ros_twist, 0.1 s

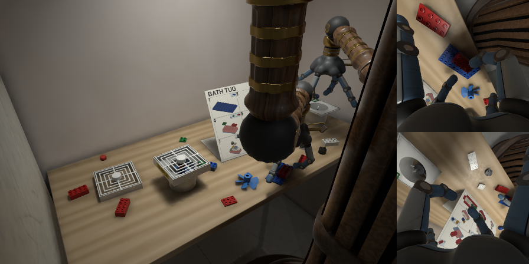R 390 -443 969, 0 0 -100, 0 100 0, 42, tips 0 -31 163, 146 0 157, 0 31 163, -146 0 157. L 273 -132 816, 0 0 -100, -96 -28 0, 46, tips 0 33 164, 138 0 165, 0 -33 165, -138 0 165. Base. Camera -222 566 1432, 73 -45 -51, -54 -84 -2

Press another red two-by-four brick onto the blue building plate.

right_twist: {linear: {x: 0.000, y: 0.000, z: 0.000}, angular: {x: 0.00, y: 0.00, z: 0.00}}
right_gripper: {position: 0.042}
right_thumb: {thumb_x: 0.000, thumb_y: 0.000, thumb_z: 0.000}
right_index: {index_x: 0.000, index_y: 0.000, index_z: 0.000}
right_middle: {middle_x: 0.000, middle_y: 0.000, middle_z: 0.000}
right_ring: {ring_x: 0.000, ring_y: 0.000, ring_z: 0.000}
left_twist: {linear: {x: 0.011, y: -0.136, z: 0.047}, angular: {x: -0.01, y: 0.00, z: -1.59}}
left_gripper: {position: 0.065}
left_thumb: {thumb_x: 0.000, thumb_y: 0.000, thumb_z: 0.000}
left_index: {index_x: -0.017, index_y: 0.000, index_z: 0.018}
left_middle: {middle_x: 0.000, middle_y: 0.000, middle_z: 0.000}
left_ring: {ring_x: 0.017, ring_y: 0.000, ring_z: 0.018}
cmd_vel: {linear: {x: 0.000, y: 0.000}, angular: {z: 0.00}}
